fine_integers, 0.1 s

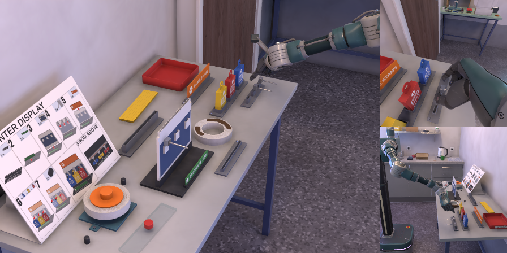R 599 -559 889, 56 -7 -83, -4 -100 5, 23, tips 15 21 124, 15 73 125, 6 43 74, -10 40 66, -21 39 60. Base. Camera 49 1245 1893, 34 -76 -55, -91 -41 0
59917,-55886,88876,29427,-409,9019,2261,1494,2075,12435,1493,7342,12546,606,4329,7414,-1005,4007,6618,-2148,3924,5977,0,0,0

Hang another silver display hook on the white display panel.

59658,-58150,86538,29444,-393,8881,2243,1507,2051,12436,1553,7276,12543,607,4333,7373,-1008,4008,6556,-2084,3933,5920,9,-21,1
